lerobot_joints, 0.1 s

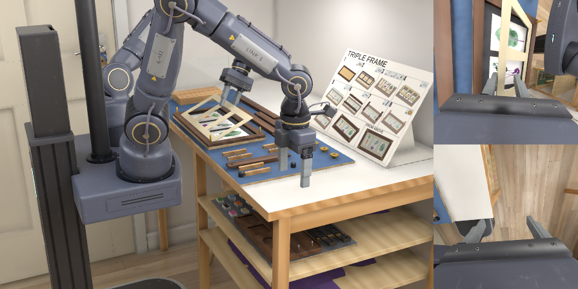R joints 18 10 -18 106 -16 53 -27, 341 -449 121, 0 0 -100, 0 -100 0, 92. L joints 10 47 7 75 -10 88 -81, 462 215 87, -49 -25 -83, -86 0 51, 36. Torso joints 474. Camera -257 -1450 653, 35 86 -37, 92 -38 -3
{"right_j1.pos": 18.2, "right_j2.pos": 10.3, "right_j3.pos": -18.4, "right_j4.pos": 106.0, "right_j5.pos": -16.1, "right_j6.pos": 53.2, "right_j7.pos": -27.4, "right_grip.pos": 84, "left_j1.pos": 9.6, "left_j2.pos": 46.8, "left_j3.pos": 7.2, "left_j4.pos": 74.8, "left_j5.pos": -9.9, "left_j6.pos": 88.1, "left_j7.pos": -81.2, "left_grip.pos": 33, "t1.pos": 474.2}

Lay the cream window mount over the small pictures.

{"right_j1.pos": 18.2, "right_j2.pos": 10.3, "right_j3.pos": -18.4, "right_j4.pos": 106.0, "right_j5.pos": -16.1, "right_j6.pos": 53.2, "right_j7.pos": -27.4, "right_grip.pos": 84, "left_j1.pos": 10.2, "left_j2.pos": 50.0, "left_j3.pos": 6.9, "left_j4.pos": 73.2, "left_j5.pos": -10.5, "left_j6.pos": 86.2, "left_j7.pos": -81.8, "left_grip.pos": 33, "t1.pos": 474.3}
